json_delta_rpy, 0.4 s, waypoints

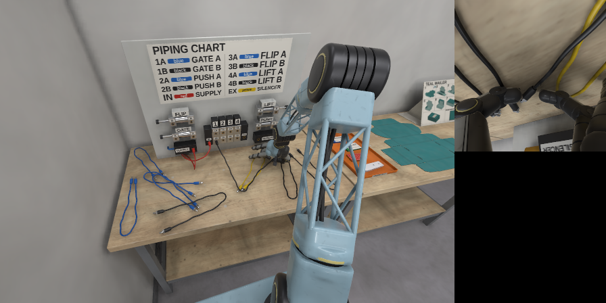R 729 -297 8, 35 -15 -92, 57 82 9, 28, tips 0 -27 157, 30 125 157, 0 25 160, -30 124 158. Base. Head -16 40. Camera 22 180 750, 74 -21 -64, -28 -96 0

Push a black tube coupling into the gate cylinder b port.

{"arm": {"position": {"x": 0.1, "y": 0.0, "z": -2.2}, "rotation": {"roll": 0.2, "pitch": 0.0, "yaw": 0.0}, "grip": 0.11, "thumb": {"thumb_x": 0.0, "thumb_y": 6.1, "thumb_z": 0.4}, "index": {"index_x": 0.0, "index_y": 0.0, "index_z": 0.5}, "middle": {"middle_x": 0.0, "middle_y": -5.0, "middle_z": 0.1}, "ring": {"ring_x": 0.0, "ring_y": 0.0, "ring_z": -1.0}}, "base": {"forward": 0.1, "left": 0.0, "turn_left": 0.0}}
